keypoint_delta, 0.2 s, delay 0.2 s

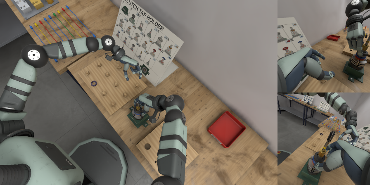R -19 712 209, -39 89 -26, -58 -1 81, 24, tips 12 14 104, 12 65 106, 6 36 62, -8 34 55. L -44 710 369, 10 70 -71, -99 0 -14, 31, tips 13 -9 104, 13 -70 105, 6 -36 62, -8 -34 56. Base. Camera 847, -3 93 38, 100 3 0

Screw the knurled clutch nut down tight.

R493501506513499493509499478t500500500i500500500m500500499r500500500 L499500500505499500496499499t500500500i500500500m500500500r500500500 B500500500
